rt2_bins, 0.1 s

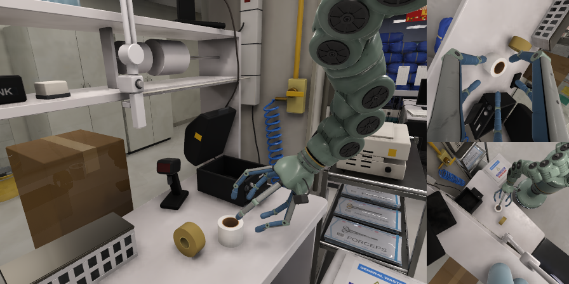R 483 187 957, 36 55 -76, 83 19 53, 90, tips 0 -51 191, 49 -16 192, 30 41 191, -30 41 191, -49 -16 192. Camera -64 380 1331, 94 -17 -31, -19 -98 -3

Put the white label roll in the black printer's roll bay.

0 130 131 123 128 128 128 129 128 128 128 128 128 128 128 128 128 128 128 128 128 128 128
